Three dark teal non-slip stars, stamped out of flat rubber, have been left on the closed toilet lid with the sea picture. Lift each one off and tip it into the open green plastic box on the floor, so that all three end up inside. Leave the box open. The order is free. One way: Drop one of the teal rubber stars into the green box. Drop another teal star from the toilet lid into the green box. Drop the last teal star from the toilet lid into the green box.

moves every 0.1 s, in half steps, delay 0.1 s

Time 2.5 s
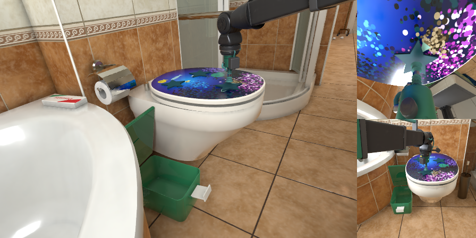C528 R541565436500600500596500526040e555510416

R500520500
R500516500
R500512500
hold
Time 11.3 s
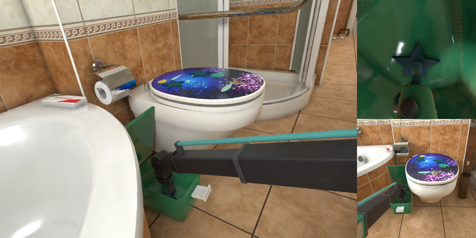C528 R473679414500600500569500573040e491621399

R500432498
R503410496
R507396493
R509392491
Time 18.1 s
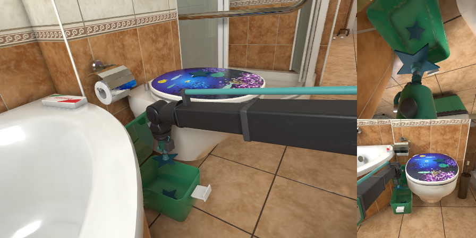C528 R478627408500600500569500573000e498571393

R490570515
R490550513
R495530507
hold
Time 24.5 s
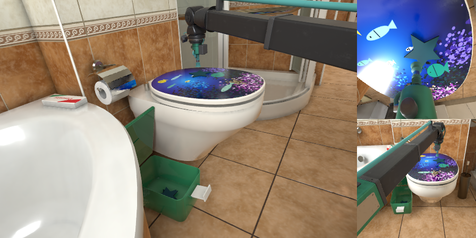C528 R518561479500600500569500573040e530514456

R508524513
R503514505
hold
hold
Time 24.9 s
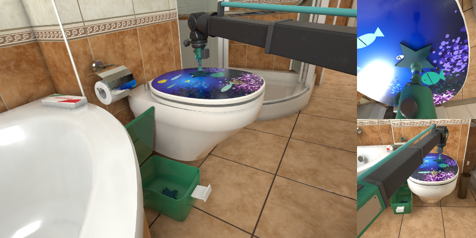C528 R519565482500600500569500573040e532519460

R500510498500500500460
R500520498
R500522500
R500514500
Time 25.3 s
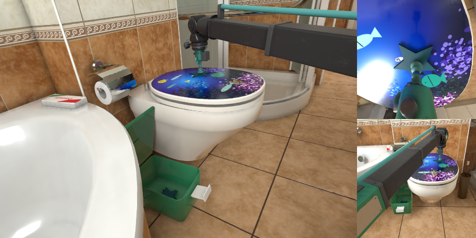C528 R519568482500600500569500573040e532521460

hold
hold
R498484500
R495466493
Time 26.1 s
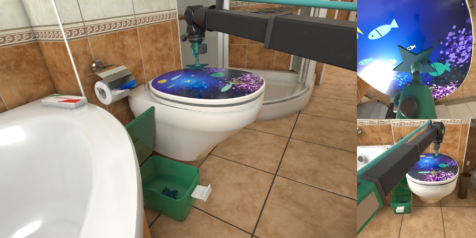C528 R515557474500600500569500573000e530513455

R447488402
R445496400
R445500402
R447500402
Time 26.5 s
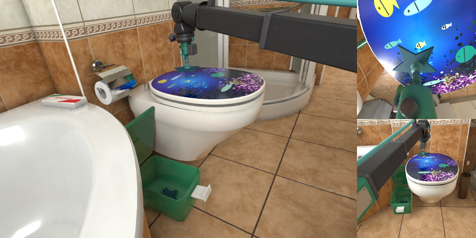C528 R504555453500600500569500573000e520510436

R447500402
R445500400
R447500402
R447502402
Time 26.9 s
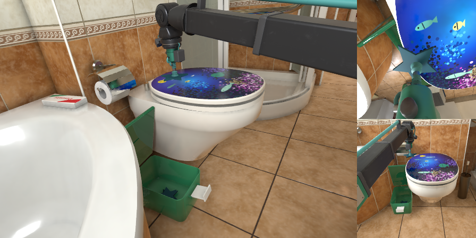C528 R492555431500600500569500573000e511510416

R447514402
R452532411
R463562431
R475588453
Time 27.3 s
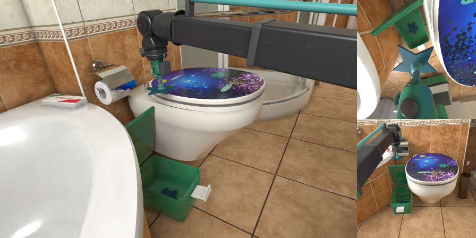C528 R481560411500600500569500573000e501513397

R489604478
R497608495
R500614500
R500610500
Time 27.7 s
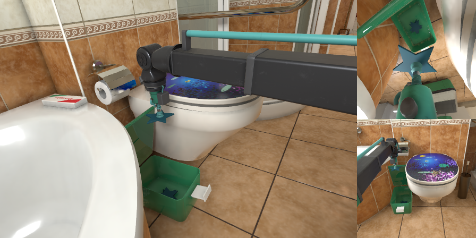C528 R479582407500600500569500573000e499532392

R500610500
R500614502
R500612502
R500612502
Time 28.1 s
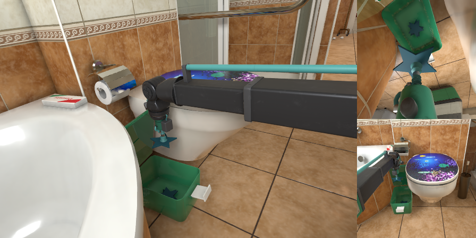C528 R479607407500600500569500573000e499553392

R497608506
R492610509
R488598514
R487582516
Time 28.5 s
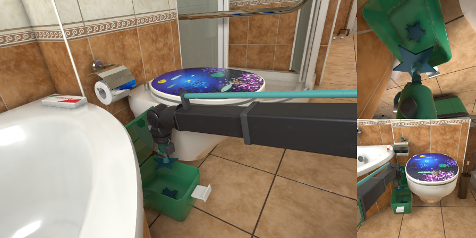C528 R478631409500600500569500573000e497575393

R490556513
R495534507
R497514504
hold
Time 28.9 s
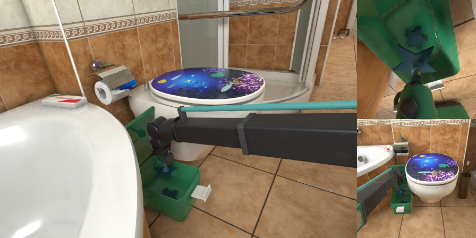C528 R476642411500600500569500573000e495587396

hold
hold
R500516502
R497536504
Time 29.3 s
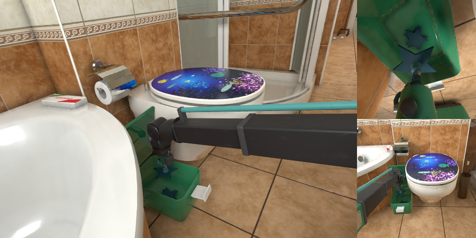C528 R476642411500600500569500573000e495587396

R492568509
R490588511
R490598511
R492594509
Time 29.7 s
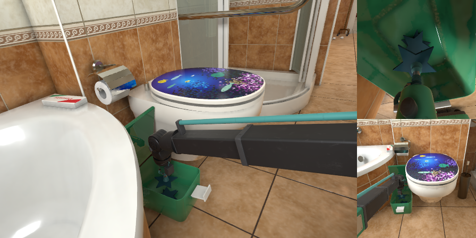C528 R474658413500600500569500573000e493599398

R495584503
R498564502
R500542500
R500526500500500500530
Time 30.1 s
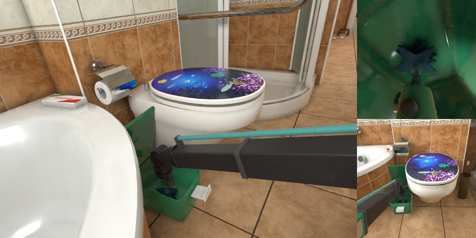C528 R473674414500600500569500573000e492615399

R500510500
R500502500
hold
hold
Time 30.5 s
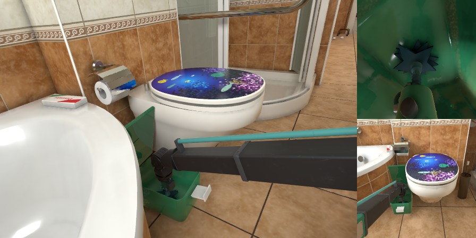C528 R473677414500600500569500573040e491619399

hold
hold
hold
R500484500
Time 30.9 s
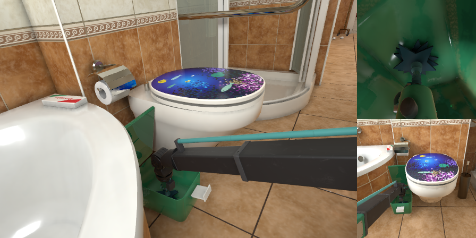C528 R473676414500600500569500573040e491619399

R500464500
R502434498
R505412495
R507398493
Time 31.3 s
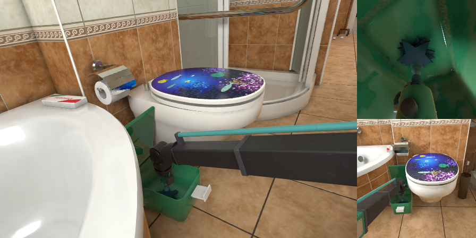C528 R474666413500600500569500573040e492612399

R510396489
R517394484
R524396478
R533404469
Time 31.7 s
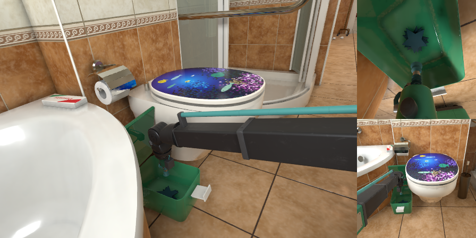C528 R477644411500600500569500573040e495592396

R543412462
R547412459
R547414459
R541426462
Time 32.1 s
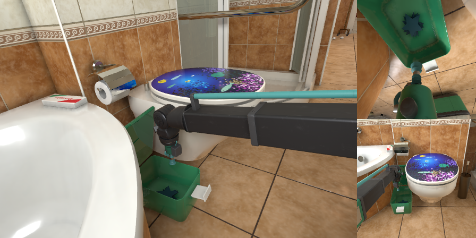C528 R486624403500600500569500573040e504574388

R535438469
R526456478
R514474488
R505488495
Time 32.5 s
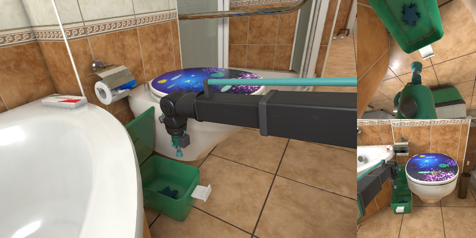C528 R492613397500600500569500573040e512562382

R502496498
hold
hold
hold
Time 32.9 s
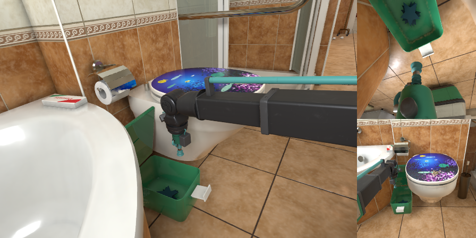C528 R493612396500600500569500573040e512560381

hold
hold
hold
hold
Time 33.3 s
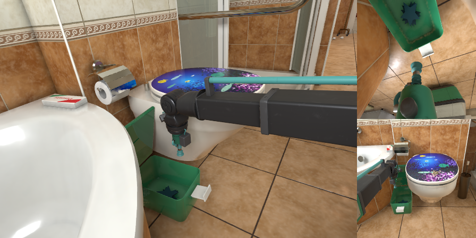C528 R493612396500600500569500573040e512560381

hold
hold
hold
hold
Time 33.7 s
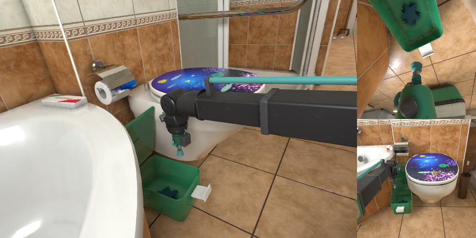C528 R493612396500600500569500573040e512560381

hold
hold
hold
hold
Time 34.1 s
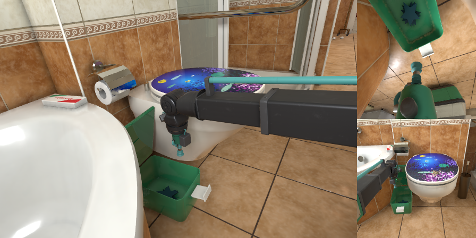C528 R493612396500600500569500573040e512560381

done
